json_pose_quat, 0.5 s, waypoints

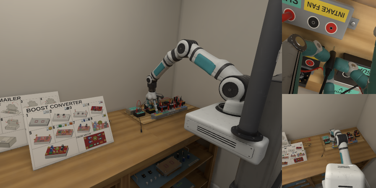R 716 -100 94, 5 -14 -99, 63 77 -8, 10, tips 0 -12 132, 106 -35 135, 8 12 132, -8 10 132, -107 -34 135. Base. Camera -198 746 570, 76 -59 -28, -61 -79 4
{"arm": {"position": [0.716, -0.100, 0.094], "rotation": [0.047, 0.331, 0.941, -0.057], "gripper": 0.010, "thumb": [0.000, -0.012, 0.132], "index": [0.106, -0.035, 0.135], "middle": [0.008, 0.012, 0.132], "ring": [-0.008, 0.010, 0.132], "little": [-0.107, -0.034, 0.135]}, "base": [0.000, 0.000, 0.000]}

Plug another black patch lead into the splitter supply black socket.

{"arm": {"position": [0.709, -0.126, 0.119], "rotation": [0.042, 0.697, 0.715, -0.014], "gripper": 0.008, "thumb": [0.000, -0.011, 0.131], "index": [0.107, -0.035, 0.134], "middle": [0.007, 0.010, 0.131], "ring": [-0.007, 0.010, 0.132], "little": [-0.106, -0.034, 0.135]}}
